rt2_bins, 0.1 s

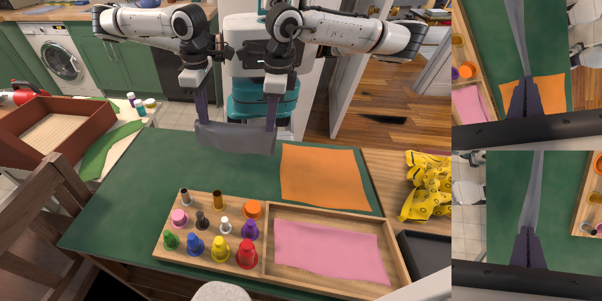R 353 -231 178, 0 0 -100, 97 -23 0, 2. L 401 -36 179, 0 0 -100, -97 24 0, 2. Base. Camera 873 -146 553, -71 -3 -70, 0 100 -5

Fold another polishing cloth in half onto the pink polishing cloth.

0 130 130 129 128 128 128 255 130 130 128 128 128 128 255 128 128 128
